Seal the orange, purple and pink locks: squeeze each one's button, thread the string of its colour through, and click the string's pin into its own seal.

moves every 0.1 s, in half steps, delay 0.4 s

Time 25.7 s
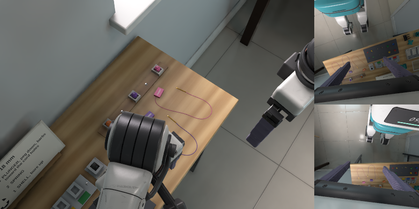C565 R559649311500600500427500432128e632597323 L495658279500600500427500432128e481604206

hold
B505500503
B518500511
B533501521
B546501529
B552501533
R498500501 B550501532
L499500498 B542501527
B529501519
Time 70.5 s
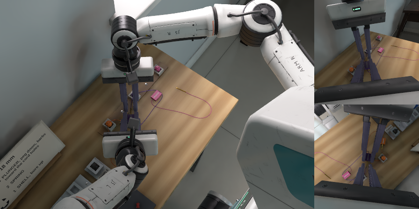C565 R485717348501597474400500496015e559645367 L485717342495564576600500506019e465617246

R541504516506562492500 L512518504
R543504515506562492500 L505520503
R544504517504562492500 L502518499
R544504517504562492500 L500512500
R544504517505562490500
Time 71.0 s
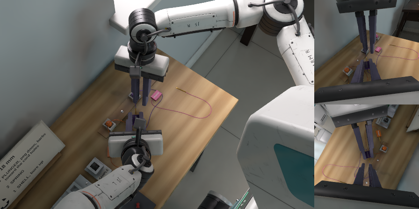C565 R494715352496598479410505542015e571640372 L489721343496564577600500505019e465621250

R544504517505562490500e539482502
R544504517506562492500
R544504517504562492500
R544504517503562491500
R545504517505564490500
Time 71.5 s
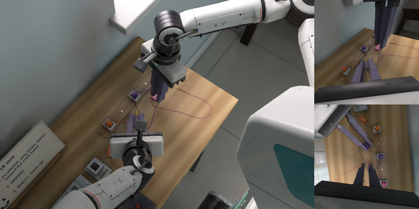C565 R507717358493599489455507589015e585637374 L489724343496564577600500505019e464623251

R548504518506566492500
R548506518506566492500e528490497
R544510517506560492500e522490497
R536516513504552492500
R523528507503532495500
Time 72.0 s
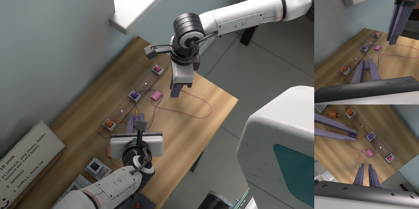C565 R520718362496600497515504599015e595635374 L489724343496564577600500505019e464623251

R509536503501512497500
R503530501e496524506
R500518500e502524506
R500508500
hold
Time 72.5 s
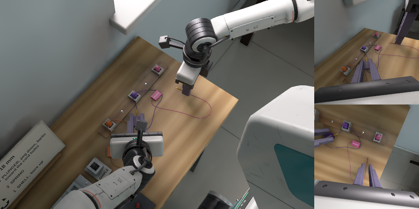C565 R527724365500600500546500589015e599635374 L489724343496564577600500505019e464623251

hold
R500502500500500500485 L500502500500500500510
L500502500500500500509
hold
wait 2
L500500500
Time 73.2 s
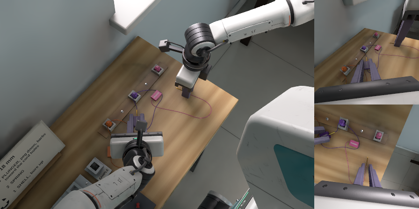C565 R527726365500600500546500589015e599638375 L489724343496564577600500505019e464623251

R500496500500496500500 L500490500
R501482502500490500500 L500470500
R494474513500476500500 L504452507502504499500
R487478530500458500500 L510444518504510499500
R481488544500446500500 L521454544509520497500
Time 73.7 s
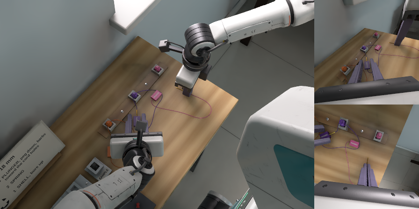C565 R527725365500600500544500590001e599638375 L489722343496564577600500505028e464623250

R478494554500440500500 L537476574519536494500
R476496556500436500500 L546494590523548493500
R476498556500436500500e479502501 L546500594525552492500
R478496554503438501500e475500500 L546500590527550493500
R479498551503442501500e475502500 L540500584525546494500
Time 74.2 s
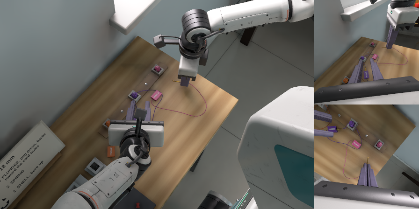C565 R523721375500600499500501600001e597639375 L496711355515556581599497484028e462623247

R479498545500444500500 L534504573521540493500
R477500539500440500500 L525512551515528495500
R475502533502438499500 L516518529509516497500
R478502522503448501500 L508518512506506498500
R485502513501464502500 L503518503
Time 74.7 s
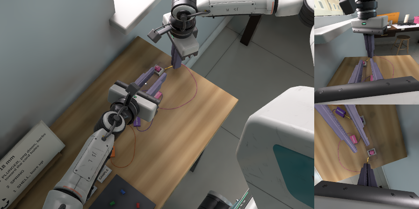C565 R517720388500600499450500587001e590640375 L506711376550539577584498446028e458662254

R492500507500482500500 L500516500
L500518500
R500502500 L500516500
hold
hold
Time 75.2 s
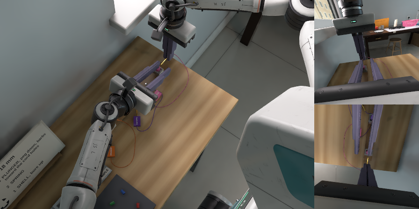C565 R512720394500600500420500560001e584642375 L509715380557534575580500440028e463672257

hold
hold
R497500499500496500500
R492500496500492500500
R489500493500492500500
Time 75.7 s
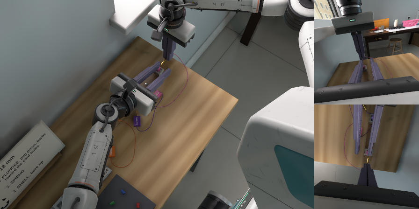C565 R512721393500600500420500560001e584642375 L509716380557533575580501440028e464673257

R489502493500492500500
R491502490
R490500489
R489500485
R486500484
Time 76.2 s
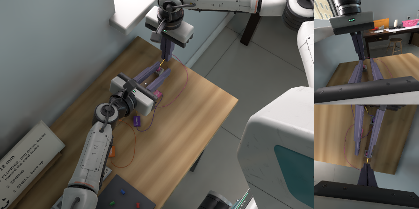C565 R510721392500600500416500555001e583642375 L509716380557533576580501440028e464674257

R487502485
R490502489 L497510499
R494498494 L499502498
L495494497
L483490499491500505500
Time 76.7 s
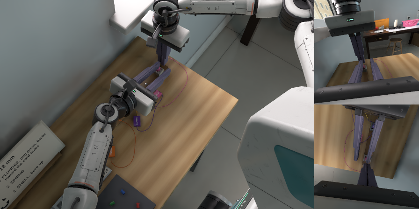C565 R508721388500600500416500555001e580641374 L509716380557533576580501440028e464674257

L472494503486500509500
L473508502485500511500
L481526500485500511500
L489530499488500508500
L496526499492498507500
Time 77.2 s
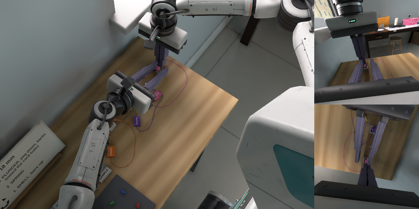C565 R507720387500600500416500555001e580641374 L505714380555539573580500440028e463668258

R500500500 L499514498
hold
hold
hold
L500500500500500500472
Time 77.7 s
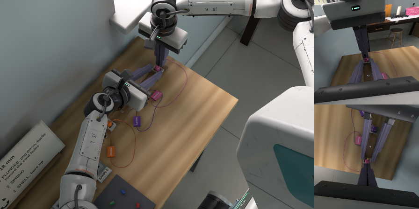C565 R507720387500600500416500555001e580641374 L503720380552550570580500440028e466664262

hold
hold
hold
hold
hold
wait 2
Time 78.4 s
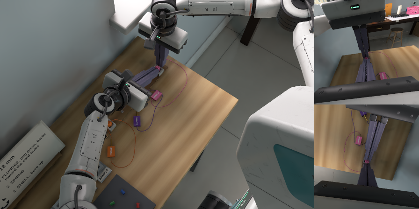C565 R507720387500600500416500555001e580641374 L502720380551550570580500441002e465664261

R500500500500500500514
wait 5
R502496499500502500500
R504486499500508500500
R506482492500510500500
R508484479500508500500
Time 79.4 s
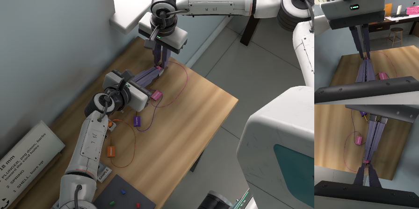C565 R507720387500600500416500555015e580641374 L503720380552550570580500440001e465664261

R506494475 L498502501
R503506484 L500504500
R500516494e502498499
R501518497
R502514499 L497502497
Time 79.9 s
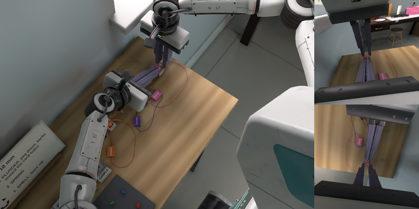C565 R508717383500600500420500560015e582639374 L502720380552550570580500440001e465664261

L491502490
L484500482
L479498473
R500506500 L475496468493502504500
R499494498 L474494464484502509500
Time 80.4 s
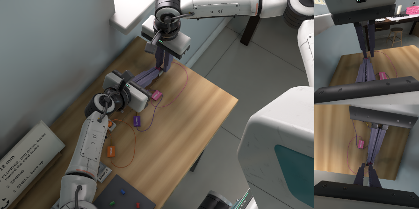C565 R508718383499600501420499560015e582639374 L502721379551550570580500440001e465664260

R494488494495500504500 L474492466481500513500
R484490484486500509500 L477492470483500512500e503432501
R475494481478500516500 L485494480488500508500e505452503
R470498478475500519500 L493496492493500504500e503482501
R469500476473500519500 Le503494501
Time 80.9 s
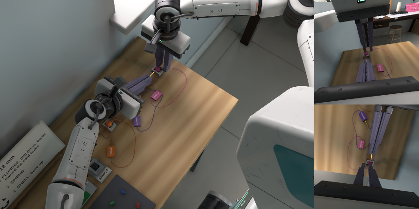C565 R508717382499600500420500560015e583639374 L496720371549557566580500440001e459655256

R468502475473500519500
R476508478477500518500
R482516483484500514500
R487522487490500508500
R491520492493500504500
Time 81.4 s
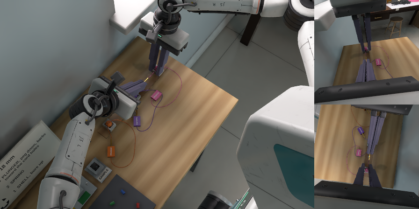C565 R501716376484596478420500560015e585645375 L493719367546565561580500440001e460648256

R496514495497500503500
R499506496499500503500
hold
hold
R501500502500500500484
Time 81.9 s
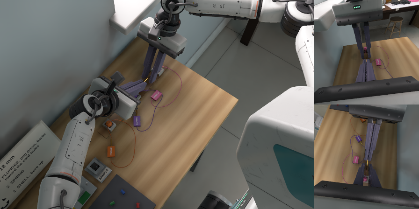C565 R497721373475591466420500560015e585650376 L493719368546564561580500440001e460648256

hold
hold
hold
hold
hold
hold
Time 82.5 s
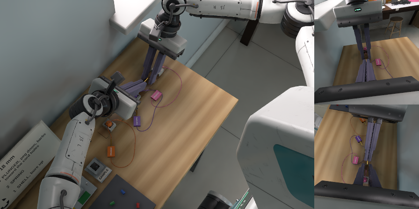C565 R497721373474591466420500560010e586650376 L493719368546564561580500440001e460648256

hold
L500500500500500500526
hold
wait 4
L500494500
L499486498
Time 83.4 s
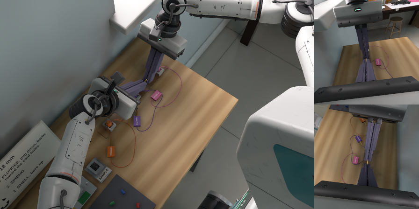C565 R497721373475591466420500560001e586650376 L493719368546564561580500440022e460648256

L504476492
L510472486
L527480481500502500500
L550500473
L554520480500504500500
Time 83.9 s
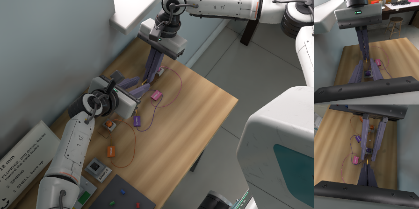C565 R497721373475591466420500560001e586650376 L493716367546564561580500440027e460646255

L539534498
L521540508500504500500
L509534508
L503524503
L501516502
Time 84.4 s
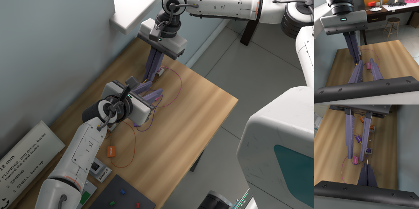C565 R497721373475591466420500560001e586650376 L504717362547564560579500438027e460643254

L498510501
hold
hold
hold
L500502500500500500490
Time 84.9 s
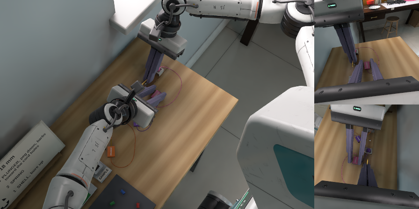C565 R497721373475591466420500560001e586650376 L505723363548564560578500438028e460648256

L500502500500500500490
L500502500500500500490
L500502500500500500490
L498502501500500500490
L498502501499500503490
L498502501499500503490
L500502500
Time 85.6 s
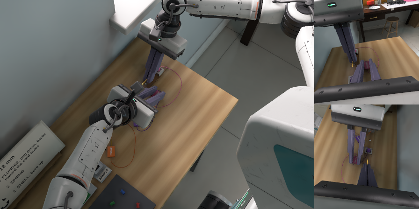C565 R497721373475591466420500560001e586650376 L505723363548564560578500438020e460648256

hold
Le506488504
L500502500500500500500e511478509
Le516472511
R500502500 Le517476513
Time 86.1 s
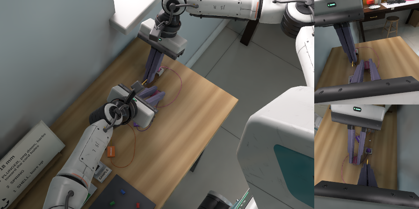C565 R497721373475591466420500560001e586650376 L505723363548564560578500437019e461648256

Le517478513
Le520476515
Le521474512
Le523474513
Le521480514
